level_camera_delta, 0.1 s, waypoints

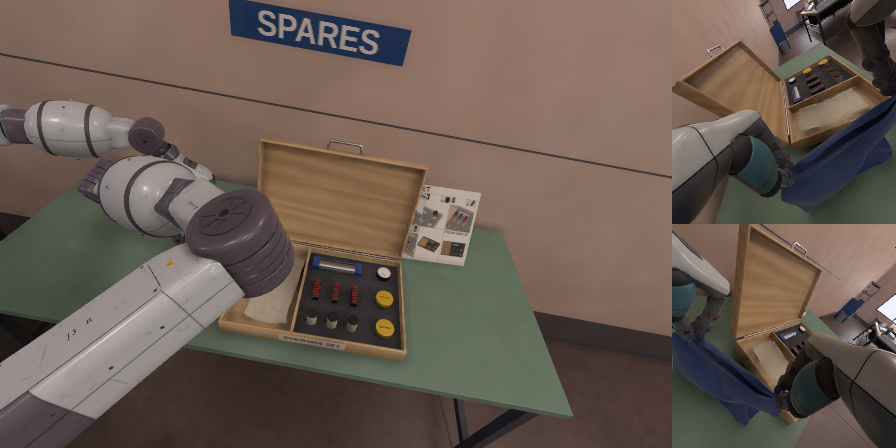R -322 675 610, 0 100 0, 95 0 32, 0, tips 21 46 154, 30 61 155, 7 59 154. L -353 710 818, -1 100 -1, -99 -1 -13, 0, tips 22 -44 154, 30 -61 154, 11 -61 154. Base. Camera 928, 9 67 74, 99 -13 0

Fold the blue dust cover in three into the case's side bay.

R432547490500506500500t505540481i498474487m500489493 L432546491500504500500t504460482i498525487m496511494 B500500500
